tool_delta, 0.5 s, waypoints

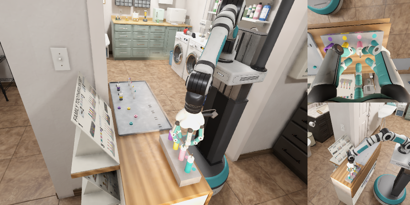R 168 483 509, 0 100 0, -66 0 -75, 38, tips 0 -27 146, 25 -8 147, 16 22 147, -16 22 147, -26 -8 147. Base. Camera 632, 5 53 85, 100 -9 0

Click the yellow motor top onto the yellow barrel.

R398472470500500499501t500500500i500500500m500500499r500501499l500500500 B500500500
